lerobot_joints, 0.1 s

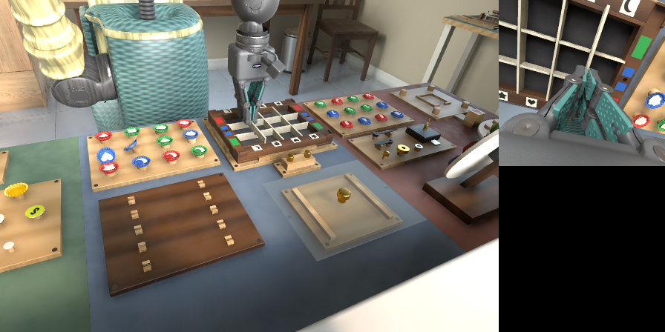R joints 158 9 55 114 -26 -63 65, 485 122 45, -1 1 -100, 0 -100 -1, 2. Torso joints 205. Camera 1049 -156 381, -70 37 -61, 41 91 7
{"j1.pos": 157.9, "j2.pos": 9.0, "j3.pos": 55.3, "j4.pos": 113.8, "j5.pos": -25.5, "j6.pos": -62.6, "j7.pos": 64.9, "grip.pos": 2, "t1.pos": 204.8}

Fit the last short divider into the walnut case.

{"j1.pos": 158.0, "j2.pos": 9.0, "j3.pos": 55.2, "j4.pos": 114.2, "j5.pos": -25.9, "j6.pos": -61.9, "j7.pos": 64.9, "grip.pos": 0, "t1.pos": 204.7}
